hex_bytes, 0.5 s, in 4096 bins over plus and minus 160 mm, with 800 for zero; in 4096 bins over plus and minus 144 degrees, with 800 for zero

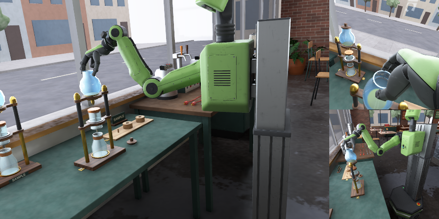R -357 166 1264, -30 91 -27, -84 -11 53, 45, tips 14 16 124, 23 76 126, 6 76 125, -10 43 56. Base. Camera 595, -2 28 96, 100 7 0

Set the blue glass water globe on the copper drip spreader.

7F67FE81C80080080076A7E067C84F8108DE81F8018DF830800800800800800800
